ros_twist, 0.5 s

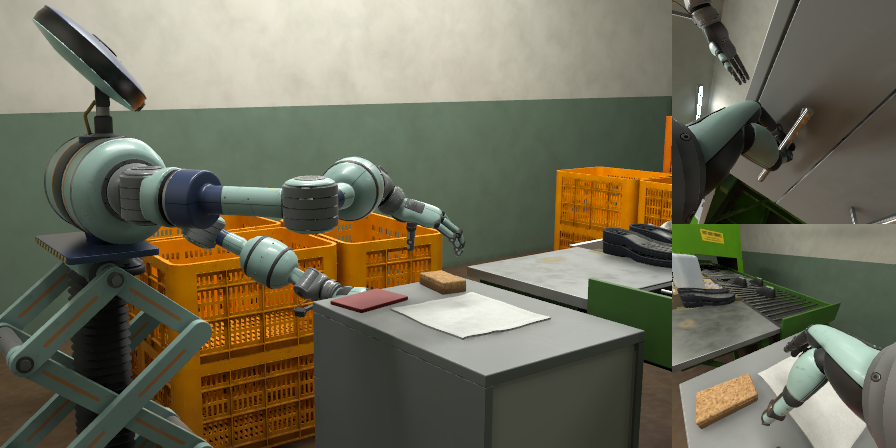R 646 -371 266, 45 18 -87, 55 -83 11, 96, tips 15 -9 124, 21 103 125, 4 104 125, -13 103 121. L 627 -188 36, 51 -50 -70, -1 81 -59, 0, tips 16 -40 123, 25 -51 126, 4 -56 124, -12 -55 119. Camera -448 -1662 614, 54 83 -17, 84 -55 -1

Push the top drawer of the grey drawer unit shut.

right_twist: {linear: {x: 0.000, y: -0.001, z: 0.000}, angular: {x: 0.00, y: 0.00, z: 0.00}}
right_gripper: {position: 0.096}
right_thumb: {thumb_x: 0.000, thumb_y: 0.000, thumb_z: 0.000}
right_index: {index_x: 0.000, index_y: 0.000, index_z: 0.000}
right_middle: {middle_x: 0.000, middle_y: 0.000, middle_z: 0.000}
right_ring: {ring_x: 0.000, ring_y: 0.000, ring_z: 0.000}
left_twist: {linear: {x: 0.001, y: 0.006, z: -0.001}, angular: {x: 0.00, y: 0.00, z: 0.00}}
left_gripper: {position: 0.000}
left_thumb: {thumb_x: -0.008, thumb_y: 0.069, thumb_z: 0.036}
left_index: {index_x: 0.010, index_y: -0.031, index_z: 0.013}
left_middle: {middle_x: 0.000, middle_y: -0.003, middle_z: 0.001}
left_ring: {ring_x: 0.000, ring_y: -0.004, ring_z: 0.000}
